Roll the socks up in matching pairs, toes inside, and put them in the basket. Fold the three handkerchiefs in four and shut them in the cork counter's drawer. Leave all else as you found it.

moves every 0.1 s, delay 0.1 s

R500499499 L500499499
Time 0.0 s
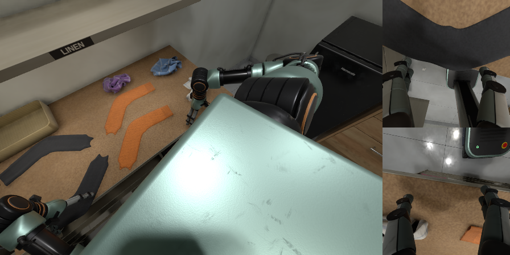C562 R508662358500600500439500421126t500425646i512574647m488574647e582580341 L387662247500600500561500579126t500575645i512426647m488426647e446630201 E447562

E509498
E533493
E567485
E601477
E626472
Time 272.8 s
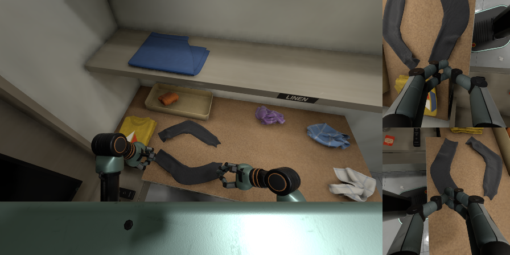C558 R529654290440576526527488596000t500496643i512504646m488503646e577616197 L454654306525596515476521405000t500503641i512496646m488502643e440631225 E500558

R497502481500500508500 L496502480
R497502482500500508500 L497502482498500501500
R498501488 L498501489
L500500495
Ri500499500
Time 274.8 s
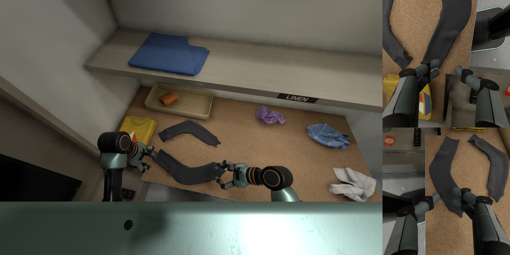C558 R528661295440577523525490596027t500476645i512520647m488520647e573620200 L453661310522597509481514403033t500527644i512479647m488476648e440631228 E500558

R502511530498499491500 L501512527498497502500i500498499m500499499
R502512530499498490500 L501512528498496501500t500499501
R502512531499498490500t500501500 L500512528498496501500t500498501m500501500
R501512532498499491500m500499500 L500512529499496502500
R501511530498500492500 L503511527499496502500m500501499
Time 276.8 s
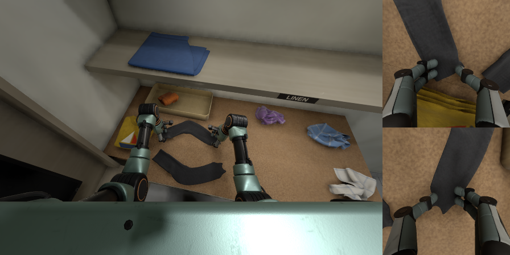C558 R531684347474595515520490597032t500475645i512523647m488524647e547629258 L459685354510599505505505400034t500526645i512476646m488475647e449625272 E500558

R500504500 L500504500
R500503499 L500502500
R500502499 L500502499
R500501499 Lt500499500
Rt500501501 L500502499
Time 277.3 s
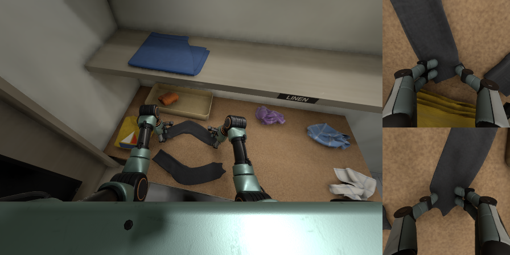C558 R531687347475596515520490597031t500475645i512523647m488524647e547629258 L459687355510599505505504400033t500526645i512476646m488475647e449625272 E500558

hold
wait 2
R500501500501500500500t500505500i500496500m500495500 Lt500497500i500503500m500504500
R500501500502500499500i500495500m500494500 L500501499501500500500t500496500i500504500m500505500
R500501500503500499500t500506500i500495500m500494500 Li500504500m500505500
R500501500503500499500t500506500i500495500m500494500 L500502499502500500500t500496500i500504500m500505500
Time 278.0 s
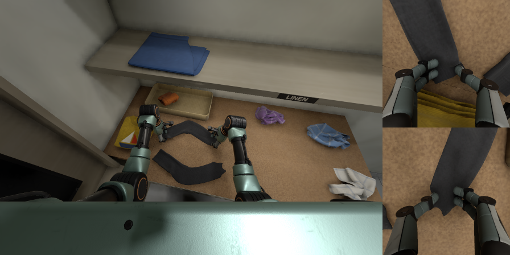C558 R531687347475596516520489597026t500477646i512521647m488521647e547629258 L459687355510599505505504400030t500525645i512478646m488478647e449625273 E500558

R500501500503500500500t500506500i500495500m500494500 Lt500496500i500504500m500505500
R500502500503500500500t500506500i500495500m500494500 Lt500501500i500504500m500505500
R501502500503500499500t500506500i500495500m500494500 L500502500501500500500t500501500i500504500m500505500
R501502501503500499500t500506499i500495500m500494499 L500502501502500500500i500504500m500505500
R500502501503500499500t500507499i500495500m500493499 L500502500i500504500m500505500
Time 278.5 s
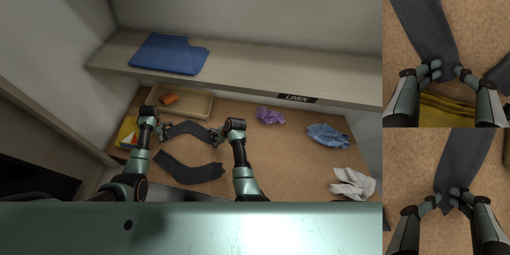C558 R531686347476595521520484597011t500485646i512513647m488512647e546630255 L459687355510599507505506400023t500524645i512484646m488485647e449625272 E500558

R500501500503500499500t500506500i500495500m500494500 Lt500501501i500504501m500505500
R500501499503500499500t500505500i500494500m500495500 L500502499502500500500i500504501m500505500
R500501499503500500500t500505500i500494500m500494500 Li500505500m500506500
Rt500506500i500494500m500494500 Li500506500m500506500
Ri500494499m500494499 Li500506500m500506500
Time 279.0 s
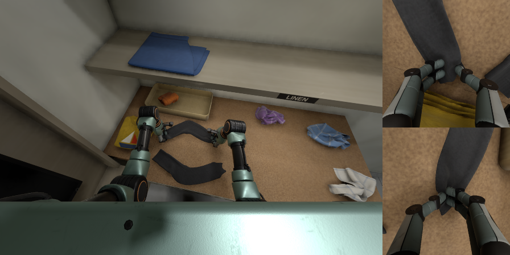C558 R531687347477594525520479596000t500492646i512506647m488506648e545630253 L459687355510599509505508400017t500526646i512490647m488492647e449626270 E500558

Rt500506499m500498498 Li500506500m500506500
R499502498t500510495i500492496m500489495 Li500506499m500506499
Rt500519489i500485492m500482491 Lt500498500i500502499m500502499
R500499498t500525484i500480489m500475488 L500500499501501500500t500489497i500507496m500507496
R500494496500500501500t500522486m500479489 L500495498502502500500t500480493i500513493m500513493
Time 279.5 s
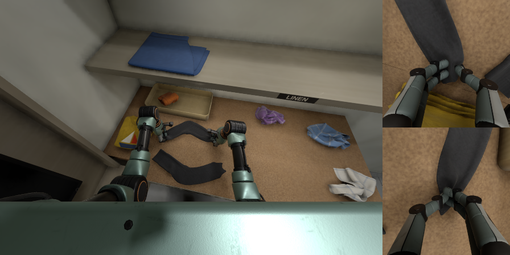C558 R531687347477594526520479596000t500498645i512501646m488502647e545630253 L458687355510599509505508400011t500525646i512497647m488499647e449626270 E500558

R501489495500500502500 L500490498503503499500t500475489i500517490m500517490
R502485495500500503500 L500486497504503499500t500479490i500516492m500516491
R502485495501500503500 L500485497504503499500i500515492
R502486495501499502500 L500485498503503499500t500480491
R502487496501499502500 L500485499503503499500
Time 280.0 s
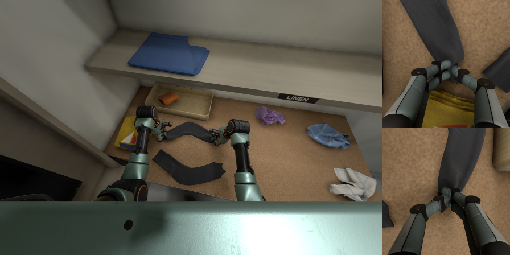C558 R532681345474593526520479596000t500500644i512499645m488498645e547631250 L459682354512598513501513401000t500518644i512501645m488503644e449627267 E500558

R502487496500499502500 L499487499503503499500
R501489496500500502500 L500489498502503499500
hold
hold
R500499500t500495502i500505501m500505501
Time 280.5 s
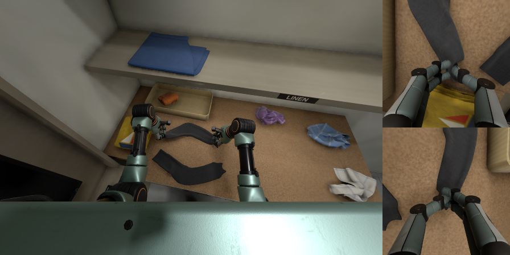C558 R532676343471592526520479596000t500500644i512499645m488498645e548631249 L458676354514598516496517402000t500518644i512501645m488503644e449628265 E500558

Rm500506501
Ri500504501
Rt500501500i500499500m500500499
Rt500504498i500496498m500497498
Rt500501499i500498499m500499499
Rt500497500i500501500m500502500
R500499499t500496501i500502501m500503501
Rt500497501m500502501
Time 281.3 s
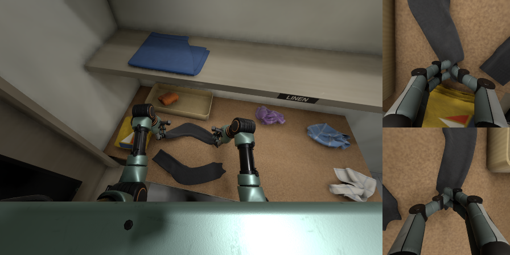C558 R532676343471592526520479596000t500498643i512503646m488502645e548631249 L459676354514598516496517401000t500518644i512501645m488503644e449628265 E500558

Rt500498500i500501500
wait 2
R506499498497503497500t500496501i500504501m500504501 L499499499500501495500
R512500496493507493500t500486502i500514502m500514502 L499499499500501490500
R515500496492509491500t500474503i500520502m500521502 L498499500500502488500i500515492
R514500495492509491500t500473502i500522501m500523501 L498499500500502488500
R515500495492508491500t500482500i500519500m500519500 L498499499500502488500
